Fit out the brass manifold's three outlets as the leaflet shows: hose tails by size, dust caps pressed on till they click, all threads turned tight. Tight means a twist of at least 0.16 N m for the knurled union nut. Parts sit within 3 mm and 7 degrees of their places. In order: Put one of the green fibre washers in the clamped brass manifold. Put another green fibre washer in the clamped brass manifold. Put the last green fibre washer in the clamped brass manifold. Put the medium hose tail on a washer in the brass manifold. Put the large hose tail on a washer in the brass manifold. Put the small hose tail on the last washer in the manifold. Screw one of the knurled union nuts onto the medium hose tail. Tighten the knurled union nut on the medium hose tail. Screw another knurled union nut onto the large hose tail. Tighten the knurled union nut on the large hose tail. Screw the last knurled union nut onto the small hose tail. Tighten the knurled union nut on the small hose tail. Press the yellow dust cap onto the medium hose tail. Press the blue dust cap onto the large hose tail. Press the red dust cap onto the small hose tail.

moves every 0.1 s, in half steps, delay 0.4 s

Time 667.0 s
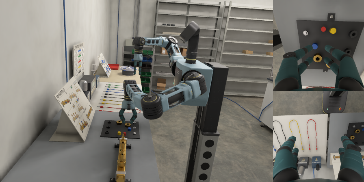C518 R505585644500600500501500400112t519434631i519566631m481566631r481434631e569534685 L494643550500600499401500488030t519523631i519477631m481477631r481523631e520591480

hold
hold
hold
hold
hold
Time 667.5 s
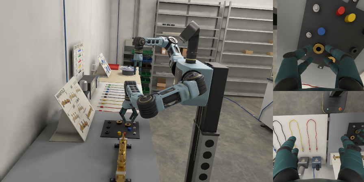C518 R505585644500600500501500400112t519434631i519566631m481566631r481434631e569534685 L494646560500600500407500464030t519523631i519477631m481477631r481523631e518593487

L502500496
hold
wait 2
L504508496
L504516496
L504528496
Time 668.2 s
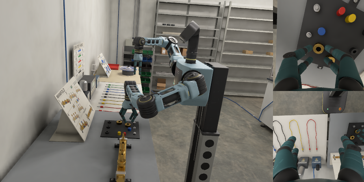C518 R505585644500600500501500400112t519434631i519566631m481566631r481434631e569534685 L494646559500600500407500464030t519523631i519477631m481477631r481523631e518593487

L504532496
L502532498
L502528498t500494500i500505500m500505500r500496500
L502520498
L502512498t500494500i500505500m500505500r500496500
Lt500494500i500505500m500505500r500496500
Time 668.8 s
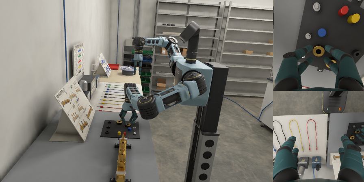C518 R505585644500600500501500400112t519434631i519566631m481566631r481434631e569534685 L495650559500600499407500464030t519523631i519477631m481477631r481523631e519595487

Lt500494500i500505500m500505500r500496500
Lt500499500i500505500m500499500r500496500
Lt500497499i500503499m500504499r500497499
Lt500492497i500510496m500512496r500490497
Lt500487494i500516492m500519492r500484493
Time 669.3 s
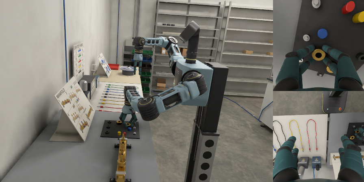C518 R505585644500600500501500400112t519434631i519566631m481566631r481434631e569534685 L494654559500600499407500464016t519515632i519484631m481483631r481518631e519596487

Lt500487494i500519491m500521491r500482492
Lm500519491
Li500516493
hold
L502494498m500518492
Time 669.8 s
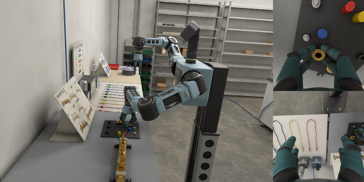C518 R505585644500600500501500400112t519434631i519566631m481566631r481434631e569534685 L494654559500600500407500464008t519512630i519487630m481485631r481516631e519596487

L502484498
L503468488502496502500
L501454474502486502500
L500446448500472500500
L497440420500458500500
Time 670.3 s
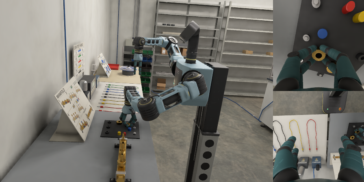C518 R505585644500600500501500400112t519434631i519566631m481566631r481434631e569534685 L494654559500600500407500464006t520510629i519488630m481485630r481516631e519596487

L494442396500446498500
L492442382500436498500
L491448374500430498500
L493450370500426500500
L493456368500426500500
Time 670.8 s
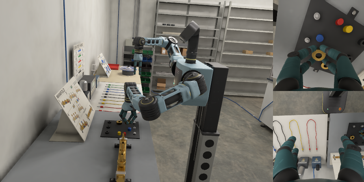C518 R505585644501600500501500400112t519434631i519566631m481566631r481434631e569534685 L494644550499600500414499449006t520510629i519488630m481485630r481516631e522592477

L492458366500426498500
L492462366498426498500
L492462366498426498500
L492464366498426498500
L492466366500426500500
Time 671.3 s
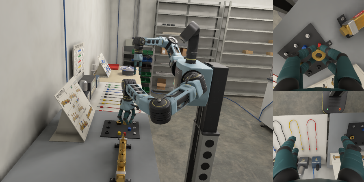C518 R505585644500600500501500400112t519434631i519566631m481566631r481434631e569534685 L492634525499600501449500414006t520510629i519488630m481485630r481516631e535586458

L492470364500426500500
L492472364500426500500
L493476368498426500500
L493480372498426500500
L493486384498428500500
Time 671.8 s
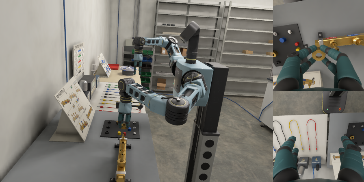C518 R505585643500600500501500400112t519434631i519566631m481566631r481434631e569534685 L490626497500600501499501400006t520510629i519488630m481485630r481516631e550579447

L494490400500432500500
L497496424500442500500
L498498446498454500500
L500500468498470500500
L500500484
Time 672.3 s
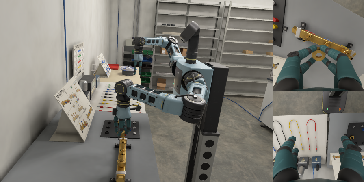C518 R505585643500600500501500400112t519434631i519566631m481566631r481434631e569534685 L488622471500600501549501413006t520510629i519488630m481485630r481516631e560574442

hold
L502500500500498500500
hold
hold
hold
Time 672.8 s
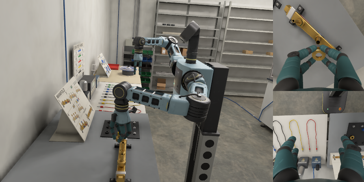C518 R505585643500600500501500400112t519434631i519566631m481566631r481434631e569534685 L488622462500600500570500429006t520510629i519488630m481485630r481516631e562573442

hold
L502498502
L502498504
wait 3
L509504507
L514512515
L520520520
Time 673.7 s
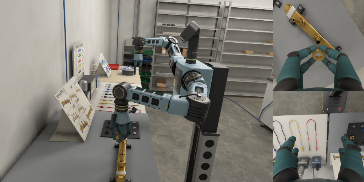C518 R505585643500600500501500400112t519434631i519566631m481566631r481434631e569534685 L488623462500600500571500429006t520510629i519488630m481485630r481516631e562573442

L521526524
L519528522
L514530516
L509532509
L504532504
L502532500
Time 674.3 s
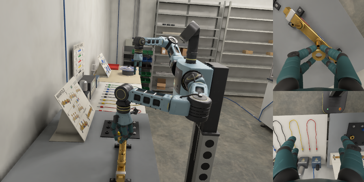C518 R505585643500600500501500400112t519434631i519566631m481566631r481434631e569534685 L490626465500600500571500429006t520510629i519488630m481485630r481516631e564573441

L502530500
L502528500
L502526500
L502522500
L502518500
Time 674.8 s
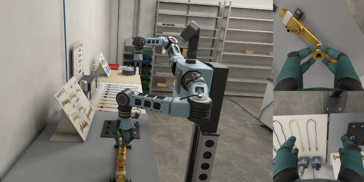C518 R505585643500600500501500400112t519434631i519566631m481566631r481434631e569534685 L491633466500600500571500429006t520510629i519488630m481485630r481516631e564574441

L502512502
L502510502
hold
hold
hold
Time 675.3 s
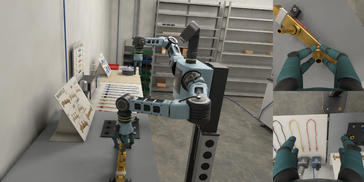C518 R505585643500600500501500400112t519434631i519566631m481566631r481434631e569534685 L491638466500600500571500429006t520510629i519488630m481485630r481516631e564575442

hold
L502502500500546500500
L502502500500592500500
L502502500500630500500
L502502500500644500500
L502502500498648500500
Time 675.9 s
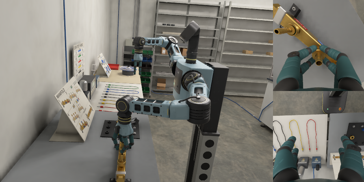C518 R505585643500600500501500400112t519434631i519566631m481566631r481434631e569534685 L491639466499600500570500429005t520510629i519488630m481485630r481516630e564575442

L502500500498648500500
L500500502498648500500
L500502502500648498500e492498501
L500500502500648500500
L500500502500648500500
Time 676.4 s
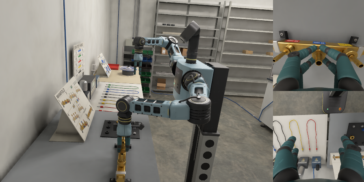C518 R505585643500600500501500400112t519434631i519566631m481566631r481434631e569534685 L491639466499600500488500401005t520510629i519489630m481486630r481516630e564575441

L500500502498648500500
L500500504498648500500
L502500504498648500500
L502500504500648500500
L502500504500648500500
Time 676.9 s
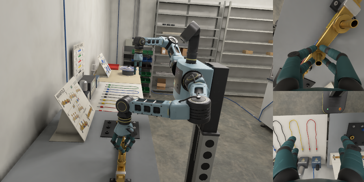C518 R505585643500600500501500400112t519434631i519566631m481566631r481434631e569534685 L491639466500600501408500460005t520510629i519489629m481486630r481516630e564575441

L503500506500648500500
L503500506498648502500
L505500505498648502500
L504500504500648502500
L504500504500648500500
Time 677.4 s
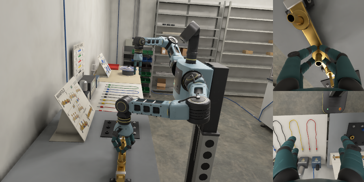C518 R505585643501600500501500400112t519434631i519566631m481566631r481434631e569534685 L491639466500600500420500559005t520510629i519489629m481486630r481516630e563575442

L504500504500648500500
L506500503498648500500
L506500501498648500500
L506500501500648500500
L506500501500648500500e498492498
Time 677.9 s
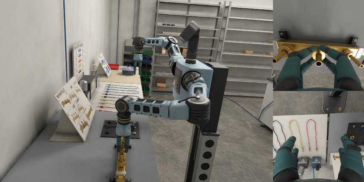C518 R505585643501600500501500400112t519434631i519566631m481566631r481434631e569534685 L491639466500600500511500599005t520509629i519489630m481486630r481516630e563575442

L506500499500640500500
L504500500500604500500t499497498i500509496m500512495r500488495
L504500500500560500500t499506501i500498500m500501499r500498499
L504500500500518500500t499512502i500490501m500493501r500506501
L504500498500490500500t499512502i500489501m500493501r500506501
